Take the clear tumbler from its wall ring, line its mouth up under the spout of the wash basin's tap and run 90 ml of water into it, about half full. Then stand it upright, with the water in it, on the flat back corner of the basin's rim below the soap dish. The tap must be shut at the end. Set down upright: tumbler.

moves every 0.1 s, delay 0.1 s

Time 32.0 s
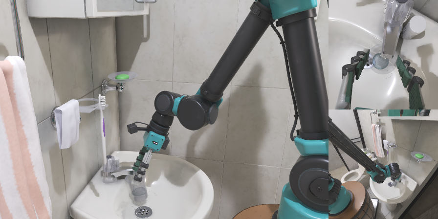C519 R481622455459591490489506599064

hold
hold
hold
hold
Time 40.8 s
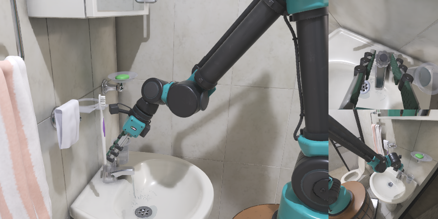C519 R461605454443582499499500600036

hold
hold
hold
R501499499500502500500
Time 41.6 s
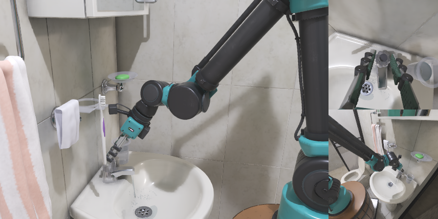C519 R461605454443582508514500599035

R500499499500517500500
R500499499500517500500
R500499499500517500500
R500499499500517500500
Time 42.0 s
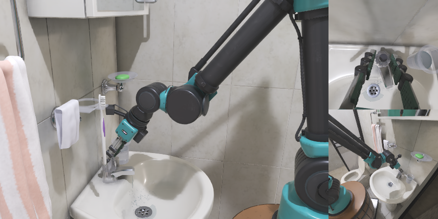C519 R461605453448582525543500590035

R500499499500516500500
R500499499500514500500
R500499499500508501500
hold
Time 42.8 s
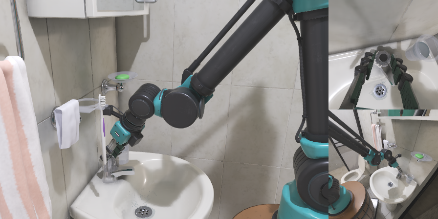C519 R461605453454582533558500582035

hold
hold
hold
hold
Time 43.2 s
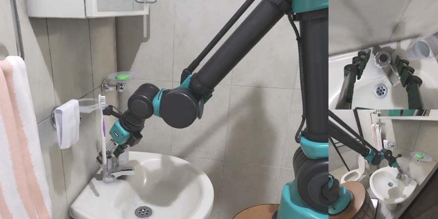C519 R461605453454582534560500580059

R506492496
R513481492500500500508
R521476491500498499500
R529478494499494498519
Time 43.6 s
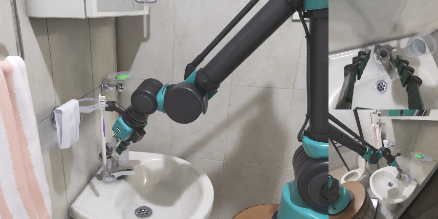C519 R466599450454582533559500581059

R536483499498490497500
R541487501497488496530
R543489502497487495500
R543490502498487495500
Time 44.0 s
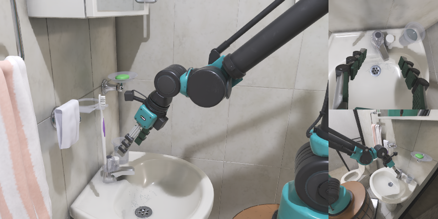C519 R483592450455586522544500590089

R531492502498491496500
R514496500499496498500
hold
hold
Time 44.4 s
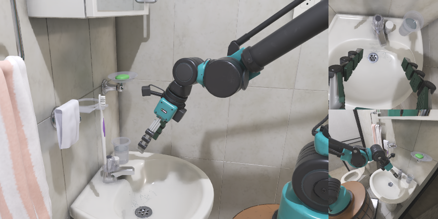C519 R491591451456588516536501593089

hold
hold
hold
hold
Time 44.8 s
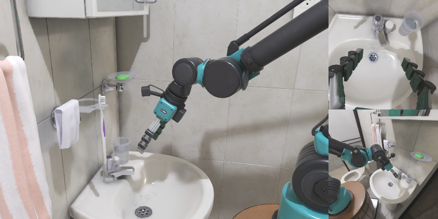C519 R491591451456588517536500593089

hold
hold
hold
hold
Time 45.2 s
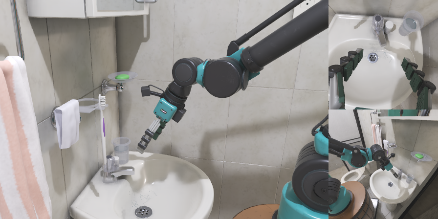C519 R491591451456588517536500593089

hold
hold
hold
hold
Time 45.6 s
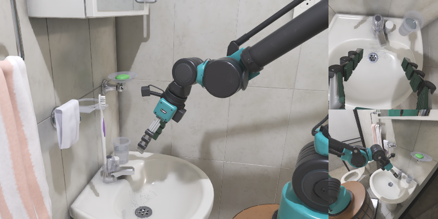C519 R491591451456588517536500593089

hold
hold
hold
hold
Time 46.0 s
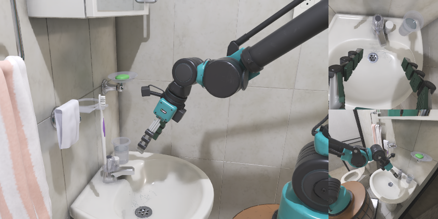C519 R491591451456588517536500593089

done
